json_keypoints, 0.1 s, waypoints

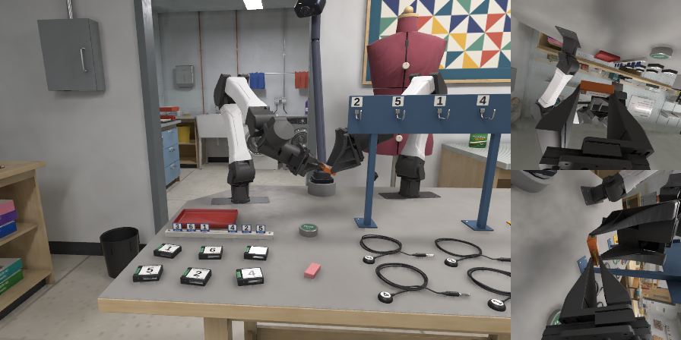R 196 -67 951, -7 90 -44, 9 44 89, 11. L 186 -22 938, -3 -93 -38, 100 0 -8, 49. Camera 1100 -304 1152, -97 5 -23, 6 100 -1
{"right": {"points": [203.8, -174.5, 1003.3, 194.1, -73.8, 937.0, 197.0, -60.0, 964.8]}, "left": {"points": [189.5, 88.9, 983.1, 220.4, -22.1, 934.9, 151.5, -22.3, 940.7]}}

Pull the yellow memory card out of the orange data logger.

{"right": {"points": [204.1, -172.7, 1003.7, 195.2, -72.2, 937.0, 198.0, -58.3, 964.8]}, "left": {"points": [189.3, 89.0, 983.0, 216.2, -21.6, 934.7, 157.0, -22.3, 939.8]}}
